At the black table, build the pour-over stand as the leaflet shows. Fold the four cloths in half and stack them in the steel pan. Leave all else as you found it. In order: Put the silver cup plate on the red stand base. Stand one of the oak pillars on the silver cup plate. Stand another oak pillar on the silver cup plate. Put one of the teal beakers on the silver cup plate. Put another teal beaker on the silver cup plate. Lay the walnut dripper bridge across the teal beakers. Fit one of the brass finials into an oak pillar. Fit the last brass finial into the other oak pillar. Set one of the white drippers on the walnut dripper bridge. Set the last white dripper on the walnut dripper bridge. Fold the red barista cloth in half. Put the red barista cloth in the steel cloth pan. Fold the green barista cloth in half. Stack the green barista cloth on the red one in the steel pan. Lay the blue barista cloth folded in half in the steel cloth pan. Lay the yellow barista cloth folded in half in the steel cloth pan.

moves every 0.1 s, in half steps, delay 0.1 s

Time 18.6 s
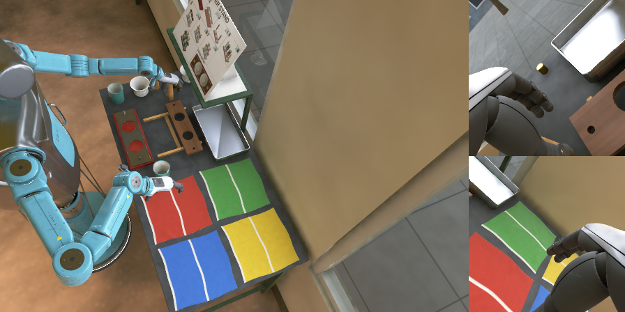C560 R469810382500600500592500539096t515488623i521606624m504606625e423751304 L461852536500600500408500461049t516482624i521420626m504417625e367800518

L487506531t500503500i500499500m501500500
L493504517t500506500i500496500m500499500
Lm500498500
hold
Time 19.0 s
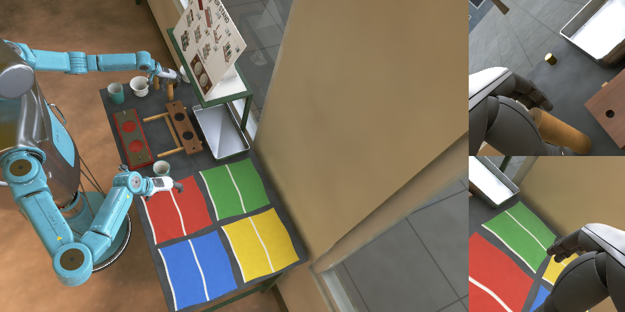C560 R469810382500600500592500539096t515488623i521606624m504606625e423751304 L459854543500600500408500461057t515488625i521417625m504417625e365799520

hold
hold
Lt500495500i500505500m500505500
hold
Li500505500m500505500
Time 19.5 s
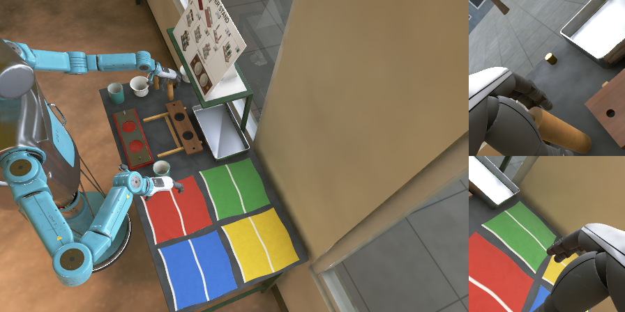C560 R469810382500600500592500539096t515488623i521606624m504606625e423751304 L459854543500600500408500461053t515487625i521419625m504419625e365799520

Lt500496500i500505500m500505500
Lt500496500i500505500m500505500
Lt500496500i500505500m500505500
Lt500496500i500505500m500505500
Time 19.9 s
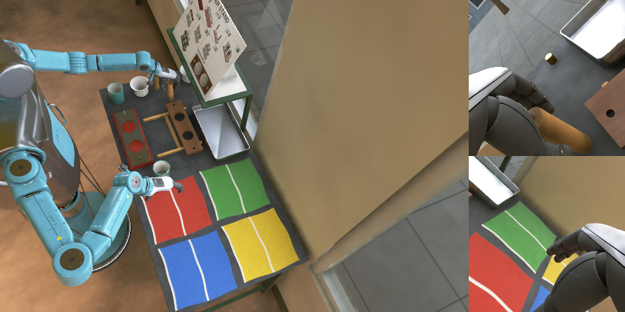C560 R469810382500600500592500539096t515488623i521606624m504606625e423751304 L459854543500600500408500461044t515483625i521424625m504424625e365799520

Lt500496500i500505500m500505500
Lt500495500i500505500m500505500
Lt500495500i500505500m500505500
Lt500495500i500505500m500505500
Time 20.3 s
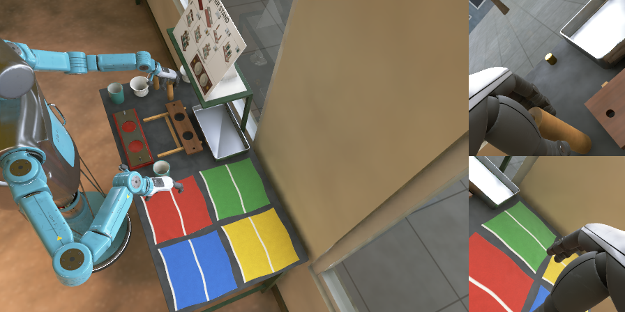C560 R469810382500600500592500539096t515488623i521606624m504606625e423751304 L459854543500600500408500461033t515478625i521431625m504430625e365799520

Lt500495500i500505500m500505500
Lt500495500i500505500m500505500
Lt500498500i500501500m500501500
Lt501484495i500509497m500505498
